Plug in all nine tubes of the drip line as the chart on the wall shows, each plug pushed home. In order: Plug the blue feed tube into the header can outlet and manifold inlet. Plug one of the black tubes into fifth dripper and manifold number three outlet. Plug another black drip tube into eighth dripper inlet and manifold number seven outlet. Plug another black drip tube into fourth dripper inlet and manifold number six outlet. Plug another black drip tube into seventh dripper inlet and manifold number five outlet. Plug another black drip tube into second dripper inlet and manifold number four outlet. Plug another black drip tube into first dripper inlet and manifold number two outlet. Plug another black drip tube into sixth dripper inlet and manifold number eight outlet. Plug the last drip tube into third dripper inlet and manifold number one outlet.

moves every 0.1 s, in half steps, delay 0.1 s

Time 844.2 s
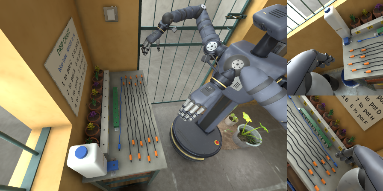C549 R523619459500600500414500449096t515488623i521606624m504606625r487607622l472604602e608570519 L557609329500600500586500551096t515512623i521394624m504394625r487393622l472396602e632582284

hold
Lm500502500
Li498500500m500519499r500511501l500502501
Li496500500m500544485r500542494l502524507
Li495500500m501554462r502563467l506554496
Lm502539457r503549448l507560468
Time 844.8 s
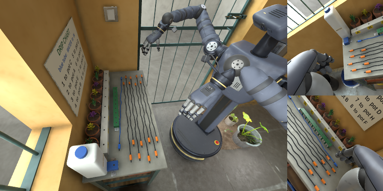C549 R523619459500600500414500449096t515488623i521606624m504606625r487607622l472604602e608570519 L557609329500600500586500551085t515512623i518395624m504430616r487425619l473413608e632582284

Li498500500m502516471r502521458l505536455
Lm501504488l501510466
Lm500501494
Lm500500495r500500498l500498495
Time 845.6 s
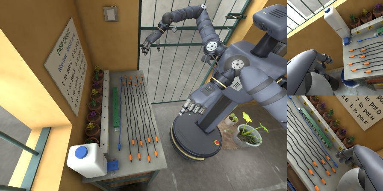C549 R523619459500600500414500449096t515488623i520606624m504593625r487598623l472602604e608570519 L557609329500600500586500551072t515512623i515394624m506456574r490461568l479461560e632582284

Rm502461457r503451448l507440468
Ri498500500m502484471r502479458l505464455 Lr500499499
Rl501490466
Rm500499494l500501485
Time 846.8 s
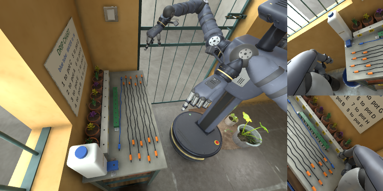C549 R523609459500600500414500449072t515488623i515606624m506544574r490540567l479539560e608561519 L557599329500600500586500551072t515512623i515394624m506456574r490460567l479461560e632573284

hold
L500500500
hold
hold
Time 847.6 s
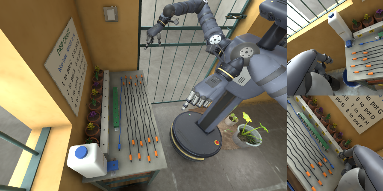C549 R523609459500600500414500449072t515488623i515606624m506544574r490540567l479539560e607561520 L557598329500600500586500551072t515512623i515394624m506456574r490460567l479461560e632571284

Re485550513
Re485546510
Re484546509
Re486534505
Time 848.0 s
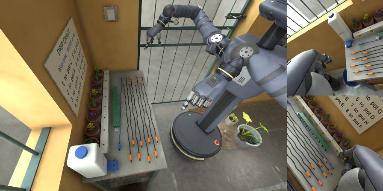C549 R523609459500600500414500449072t515488623i515606624m506544574r490540567l479539560e604573523 L557598329500600500586500551072t515512623i515394624m506456574r490460567l479461560e632571284

hold
hold
hold
hold
B507500506
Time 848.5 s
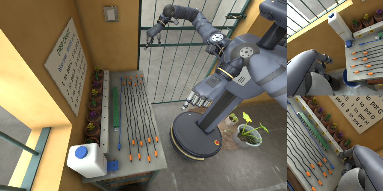C549 R523609459500600500414500449072t515488623i515606624m506544574r490540567l479539560e602577523 L557598329500600500586500551072t515512623i515394624m506456574r490460567l479461560e632571284

B520500518
B535501531
R489504488 L491508487 B547502542
B555502548
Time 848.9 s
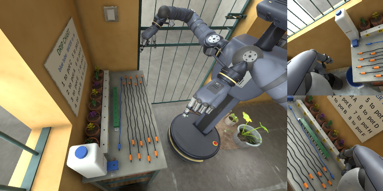C549 R511609444500600499418499443072t515488623i515606624m506544574r490540567l479539560e590577516 L554597317500600499582500557072t515512623i515394624m506456574r490460567l479461560e631571278

B558503549
B556502548
B549502542
B538501533
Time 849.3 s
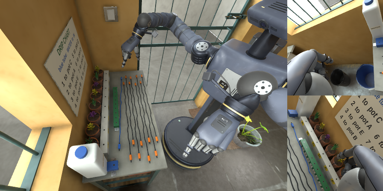C549 R486609406500600500427500432072t515488623i515606624m506544574r490540567l479539560e553577489 L547599286500600500573500568072t515512623i515394624m506456574r490460567l479461560e631571260

B525501522
R506496508 L506494508 B511500508
L505494511 B501500496
B498500485
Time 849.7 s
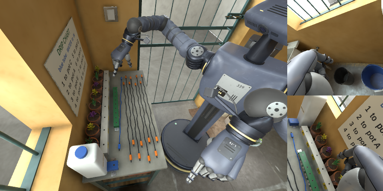C549 R479609390500600501431501428072t515488623i515606624m506544574r490540567l479539560e538577474 L546599274500600501569499572072t515512623i515394624m506456574r490460567l479461560e631571252

B499500475
R498502501 L496502498 B500500465
B501500456
L498500501 B501500448
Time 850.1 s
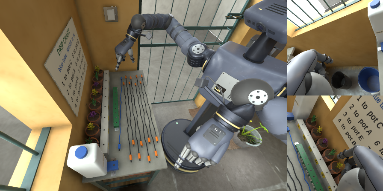C549 R481609405500600500425500434072t515488623i515606624m506544574r490540567l479539560e546577481 L538598283500600500575500566072t515512623i515394624m506456574r490460567l479461560e622571252

B500500441
L501498504 B500500435
R502500503 B500500429
B500500425
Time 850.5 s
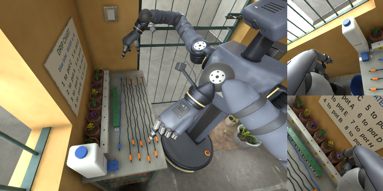C549 R489609432500600500414500449072t515488623i515606624m506544574r490540567l479539560e565577495 L522598302500600500586500551072t515512623i515394624m506456574r490460567l479461560e600571256

L500500500 B500500422
B500500421
B500500420
B500500421
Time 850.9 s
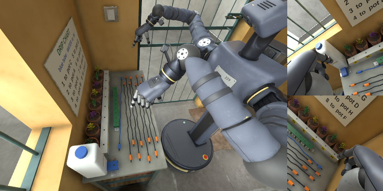C549 R506609465500600500404500471072t515488623i515606624m506544574r490540567l479539560e595577507 L507598330500600500596500529072t515512623i515394624m506456574r490460567l479461560e572571267

B500500424
B500500428
B500500432
B500500438
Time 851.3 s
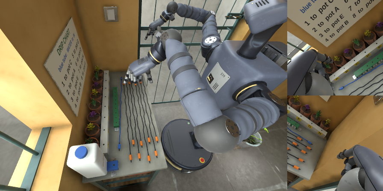C549 R529609491500600500400500494072t515488623i515606624m506544574r490540567l479539560e626577512 L499598360500600500600500506072t515512623i515394624m506456574r490460567l479461560e548571284

B500500445
R499498498 B500500453
L500500497 B500500462
B500500471
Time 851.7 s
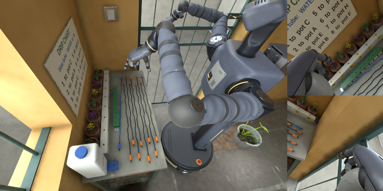C549 R548609506500600500400500510072t515488623i515606624m506544574r490540567l479539560e649577511 L498598382500600500600500490072t515512623i515394624m506456574r490460567l479461560e533571300

R498500497 L499500496 B500500481
B500500491
hold
hold
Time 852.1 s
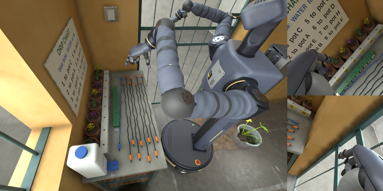C549 R555609510500600500401500515072t515488623i515606624m506544574r490540567l479539560e657577510 L499598388500600500599500485072t515512623i515394624m506456574r490460567l479461560e528571306

hold
R500500500
hold
hold
R485508489506498501500t500505501i500495501 L496512488496498501500t500495501i500505501
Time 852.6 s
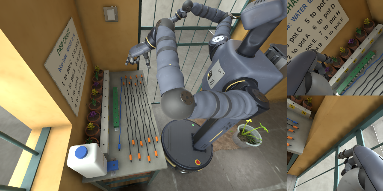C549 R554609510500600500401500515072t515488623i515606624m506544574r490540567l479539560e657577510 L499598387500600500599500485072t515512623i515394624m506456574r490460567l479461560e528571305

R467520477512496499500t500512502i500489502 L492526474488498501500t500488502i500511502
R443534462516496498500t500513501i500487501 L486544459484498502500t500487501i500513501
R425546453517496500500t500512500i500487500 L480556448483496500500t500488500i500513500
R419550447517496500500t500510500i500489500 L477562440483494500500t500490500i500511500
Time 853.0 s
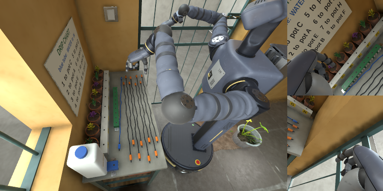C549 R547613505500600507401499512055t515499625i515594626m506544574r490540567l479539560e649579513 L497603382499600493599500487055t515501625i515406626m506456574r490460567l479461560e528573303

R419550447520494501500t500511500i500488500 L479562439481496501500t500489500i500512500
R421548448520494501500t500512500i500488500 L483562441481496501500t500488500i500512500
R423548449520496501500t500510500i500488500 L483562441481496501500t500490500i500512500e508516473
R421550448520496501500t500509500i500488500 L480562441480496499500t500491500i500512500
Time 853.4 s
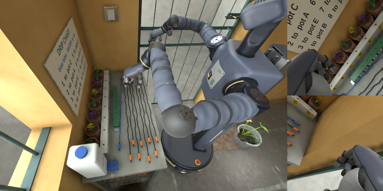C549 R528625493500597523400498508031t515514625i515577625m506544574r490540567l479539560e624596519 L492619367500597477600498491031t515486625i515423625m506456574r490460567l479461560e529579296

R419548447520494501500t500509500i500488500e388564474 L480562441481496501500t500491500i500512500
R420550449520494501500t500510500i500494500 L480562441481496501500t500490500i500505500
R421548448520494501500t500501499 L480562441481496501500t500499500i500502500
R421550448520494501500t501516496i502482495m500500499r500500498l500500499 L480562441481496501500t501484496i502518495m500500499r500500498l500499499
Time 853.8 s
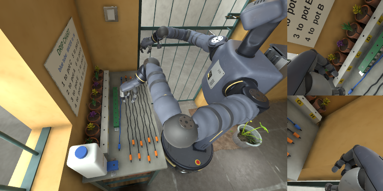C549 R510636483499593537400497504014t515525625i516565626m506544574r490540567l479539560e599611513 L488633353500593463600498494014t515475625i515434626m506456574r490460567l479461560e531583291

R421550448520494501500t500503500i500498500m501500500r500500499l500499500 L483564441481496501500t500496500i500502500m500500501r500500499l500499500
R423550449519494499500t499502501m500500501 L481562442481496501500t501485496i502512496m500500499r500500499l500500499
R423550449518494502500t501506498i501496498m500500499l500500499 L481564442481496501500t499503501i499492502m500500501r500500501l500500501e505518487
R423554449518494502500t500500501i499503500m499500500l500501500 L481566442481496501500e503520493
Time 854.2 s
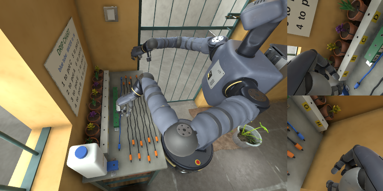C549 R492647472498587550400498499007t515530624i516561625m506544574r490540566l479539560e579620501 L483646340501587450600497497000t516463622i517446623m506456574r490460565l479461559e532589287

R424556451518494502500t500498501i499504501 L482566447481496501500e500524497
R426562454518494502500m500500501l500500501e469518463 L483570448481496501500e498530501
R431568458520494501500e452518431 L484572453481496501500e497530507
R441572466519496499500e461524427 L486570459482496503500
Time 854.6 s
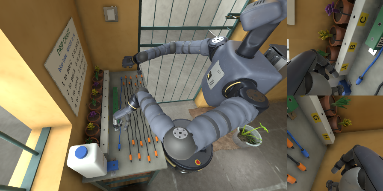C549 R476659462495579562400498494008t515530625i515562625m506544575r490540566l478539560e565625488 L479661327502579438600498501008t515470624i516437625m506456575r490460566l479461560e533594286

R454574469517496500500e471524435 L487566465482496503500
R468566479518494502500e479520449 L493558473481496501500
R477556485518494502500 L495546482481498501500
R485540493514496500500 L496530488484498502500
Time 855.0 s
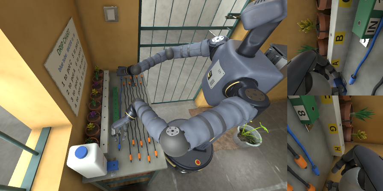C549 R466673455493569572400499491008t515530625i515563625m506544575r490540566l478539560e558629473 L477675320504569428600499504008t515470624i516437625m506456575r490460566l479461560e531601290

R492524496512496499500 L498518494488498501500
R499512498
L500502500
R501500502
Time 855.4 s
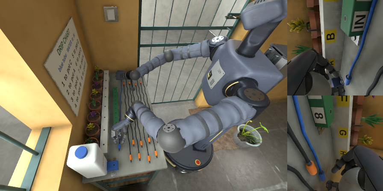C549 R465678455491563577401500489008t515530625i515563625m506544575r490540566l478539560e556631468 L477678318504564423600500505008t515470624i516437625m506456575r490460566l479461560e530605294

hold
R500502500 L500502500
R498514501500502500500 L499512498500496500500
R498524501500506500500 L499524498498494501500
R497528500 L498528501
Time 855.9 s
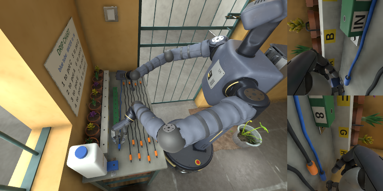C549 R464679455492564577401500489008t515530625i515563625m506544575r490540566l478539560e556632467 L476679318505564423600500506008t515470624i516437625m506456575r490460566l479461560e530605295

R497524500 L498524501
R500516500 L500516500
R502508499 L503508500
L501504502
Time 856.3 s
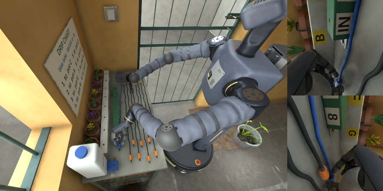C549 R464684455494564577400500491008t515530625i515563625m506544575r490540566l478539560e556634464 L476684318506563423600500508008t515470624i516437625m506456575r490460566l479461560e530609297

L500502500
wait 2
Rt501506500i501495500 Lt500495500i500505500
hold
Rt501506500i501494500 Li501506500
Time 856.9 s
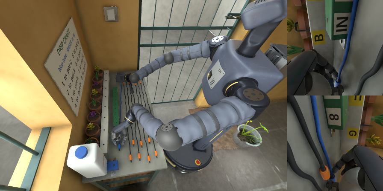C549 R464685455493564577400500491008t515530625i515563626m506544575r490540566l478539560e556634464 L476685318506564423600500508008t515470624i515437625m506456575r490460566l479461560e530609297

R501504502t500506500i501492500 Lt500496500i501507499
Rt501507498i502491497m500500499l501500499 Lt501496499i501507498m500500499l500500499
Rt502518493i504481492m500500497r500501498l501500497 Lt502485494i503518493m500500497r500500497l500500498
Rt504528487i506471485r500500497 Lt503474489i505527487l501500497
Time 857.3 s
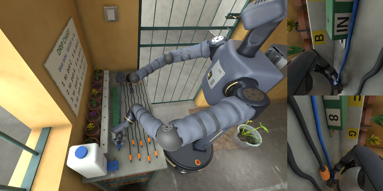C549 R464684455493564577400500491002t515535625i515560627m506544574r490540566l479539560e556634464 L476685318506564423600501508002t515466625i515440626m506456575r490460566l479461560e530609297

Rt504529486i506468484m500500497r500500497l501500497 Lt504471487i506529485m500500497r500500497
Ri506468484m500500497r500500497l501500497 Lm500500497r500500497l501499498
Rm500500497r500500497 Lm500500497r500500497l501500498
Rm500500497r500500497l500500498 Lm500500497r500500497l500500498
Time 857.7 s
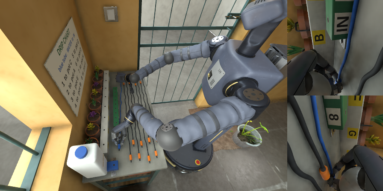C549 R464685455493563577400500491000t515538624i515560626m506544571r490540562l479539556e556634464 L476685318506564423600501508000t515464624i516442625m506456571r490460563l479460557e530609297

Rm500500497r500500497l500500498 Lm500500497r500500497l500500498
hold
R501496502494500499500m500500497r500501498l500501498 L500494500507498500500m500500497r500499497l500499498
R500484500485502496500 L502482499516498501500
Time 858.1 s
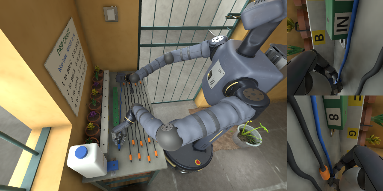C549 R464685455493563577400500491000t515538624i515560626m506544567r490540559l479539553e556634464 L476685318506564423600501508000t515464624i516442625m507456567r490460559l479460554e530609297

R504470499475502496500t504525489i506471487m500500497r500501498 L507468495522496504500t504475489i505526488m500500497l500499498
R514458495468502496500t502517494i504479492m500500497l500501499 L519460492531494505500t502483494i503518493m500500497r500499498l500499498e522468441
R521458492463502497500t502513496i503483494m500501498r499501499 L531462488536492506500t502487496i502513496m500499498e532470428
R526464489463500497500l500501499 L536464485536490506500r499499499e540474425
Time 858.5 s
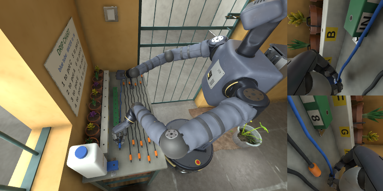C549 R466680454496576565400501492000t515537624i516560626m507544564r490541557l479541551e558632470 L478680318506576435599501511001t515464624i516442625m507456564r490459557l478459552e533605288

R530470486464500498500i501484494r500502499 L539470480535488505500t502484494i503517493r499498500
R531472481464502498500t502516494i502483493 L542472476535488505500t503481493i504520492
R533476477463502497500t503520493i504480492e523498533 L545474473536490506500t502483494i503518493r500499500
R533474474463502499500t502515495i502485495 L548474471534490510500t502487496i502514495
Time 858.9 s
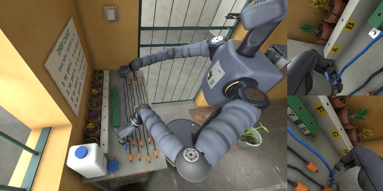C549 R472673450497591542400501492001t515536625i516559626m507545563r490543556l478542551e563632478 L487673315507591458598502519001t515465624i517442626m507455563r490457556l478458551e543600272

R534472471463504499500t502517494i502483494 L548474471534488513500i501514495
R534472469464506498500t502515495i501484494r499500500 L548474471533486516500
R536472465466506497500 L546472468530486515500
R536470460465504495500 L541470468530486515500
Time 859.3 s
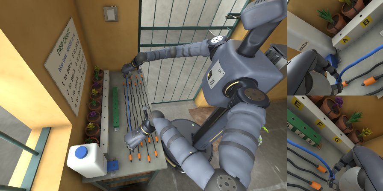C549 R479667442499599515400499495001t515536625i516559626m507545563r490543556l478542550e568633484 L497668309500599484596505529002t515465624i517442626m507455563r490457556l478458551e560598256

R535466453465502495500 L535468470532486514500
R536464443464502494500 L529464472532488514500
R533462435464500491500 L522460475532488511500
R530458428464498491500 L514458478534488510500
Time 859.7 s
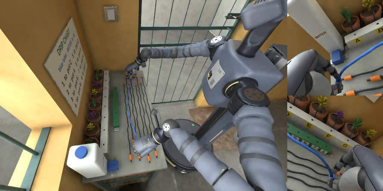C549 R487660431502599488400502498001t515536625i516559626m507545563r490543556l478542550e571635486 L504660303489599507591508540002t515465624i517442626m507455563r490457556l478458551e580595247

R526456418464496491500t503515495 L501456484534488510500
R519456413467496491500 L488454494532488507500
R513458408467496491500e475506464 L476458497532488504500
R512464406466498490500 L473466497533488506500
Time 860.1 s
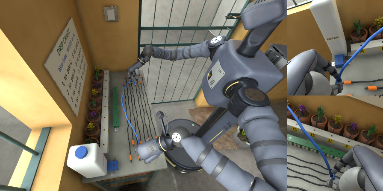C549 R494650412509592463400507494001t516536625i516559626m507545563r490543556l478542550e569638480 L505650301480593530587503550002t515465624i517442626m507455563r490457556l478458551e593593243

R514472405466498490500 L472472495531486505500
R514478402470498492500 L471474494530486504500
R514482399478498493500 L466480490521484502500t503486495i501513495
R515488396 L462488481507478500500
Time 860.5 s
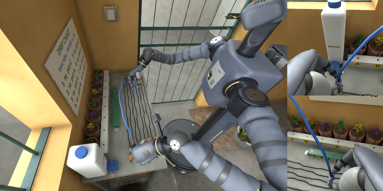C549 R497643390516580442401512490001t516536625i516559626m507545563r490543556l478542550e564641470 L498643301473583549581493557002t515465624i517442626m507455563r490457556l478458551e595593243

R514496392498500497500 L455500471498474501500
R514502392501502492500 L448514461496472505500
R512512406502502489500 L447538459494474509500
R510522427500500490500 L449568465495480513500
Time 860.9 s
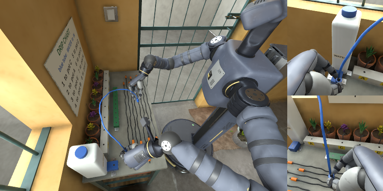C549 R500642367520577439402517489001t516536625i516559626m507545563r490543556l478542550e558642454 L488643295463581545570492571001t516464624i516441626m507455563r490457556l478458551e589593244

R505528452501500494500 L457584477498490514500t502484495i503517494
R502526474t501515495 L464584491498496511500t502481493i503520492
R504522488 L474568498497498507500t502478491i504523490e460514513
R501514494 L482544503t503476490i505525489e471508511
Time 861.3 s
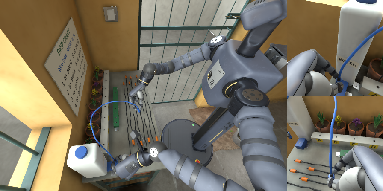C549 R501647355523576440403522490001t516536625i516559626m507545563r490543556l478542550e557642445 L477659289452579539563500578001t516464624i516441626m507455563r490457556l478458551e579597247

R502508499 L490522503t503473488i505528487e485504506
Lt502481493i502522491e492502503
Lt502488496i502514495m500500499
hold
